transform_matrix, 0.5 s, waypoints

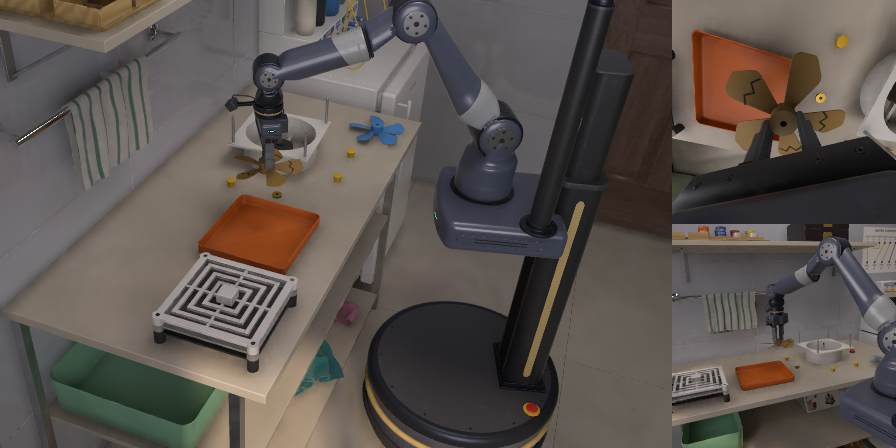R 600 97 169, -1 0 -100, 27 -96 0, 34. Base. Camera 402 1614 1087, 1 -81 -58, -100 -6 7
matrix: 0.962 0.272 -0.008 0.600 0.272 -0.962 0.002 0.097 -0.007 -0.004 -1.000 0.169; gripper: 0.034
base: 0.000 0.000 0.000

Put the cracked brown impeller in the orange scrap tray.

matrix: 0.941 0.338 -0.005 0.599 0.338 -0.941 0.007 0.198 -0.002 -0.008 -1.000 0.111; gripper: 0.000
